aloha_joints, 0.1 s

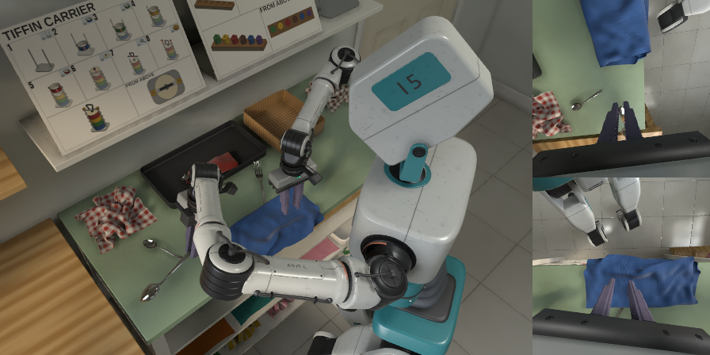R joints 105 22 -103 115 -80 78 -56, 353 -46 870, 0 0 -100, 55 84 0, 30. L joints 112 33 -115 93 -85 84 -56, 521 224 897, 12 22 -97, -92 39 -3, 12. Torso joints 290. Base. Camera 51 764 1942, 29 -61 -74, -90 -43 0
[1.954, 0.576, -2.001, 1.631, -1.487, 1.464, -0.976, 0.09, 1.838, 0.385, -1.794, 2.009, -1.393, 1.362, -0.983, 0.23, 0.290, 0.000, 0.000, 0.000]

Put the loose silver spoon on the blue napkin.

[1.969, 0.616, -1.975, 1.605, -1.448, 1.477, -1.042, 0.08, 1.839, 0.385, -1.794, 2.009, -1.393, 1.362, -0.982, 0.23, 0.290, 0.000, 0.000, 0.000]
